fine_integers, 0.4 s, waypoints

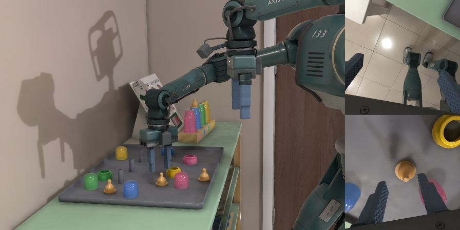R 565 -44 65, 1 0 -100, -83 -56 0, 45. L 367 273 294, 0 0 -100, 0 -100 0, 110. Base. Camera 522 1250 468, 0 -98 -19, -100 1 -3
56453,-4395,6541,-27738,14732,-133,4491,36659,27347,29366,-31414,-20,-11,11000,0,0,0

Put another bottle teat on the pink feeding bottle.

56127,-4792,2515,-27735,14728,-139,4491,36659,27341,29366,-31414,-20,-10,11000,24,17,2
